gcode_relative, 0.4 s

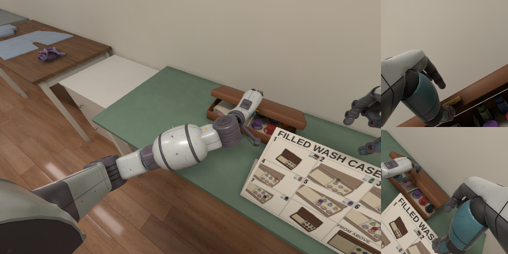R 551 -251 356, 5 1 -100, 98 19 5, 43, tips 22 14 153, 22 101 154, 9 54 93. L 774 -26 189, 75 -15 -64, -63 12 -77, 27, tips 21 -25 153, 22 -90 154, 9 -55 92. Base. Head 22 49. Camera 181 29 652, 61 25 -76, 38 -93 0

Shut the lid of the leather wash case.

T1 G91 G1 X0.0 Y0.0 Z0.0 A0.0 B0.0 C0.0 S42.4
T2 G91 G1 X-14.3 Y2.9 Z-51.5 A0.0 B0.0 C0.0 S26.4
T2 M100 (thumb) -0.1 -1.0 0.1
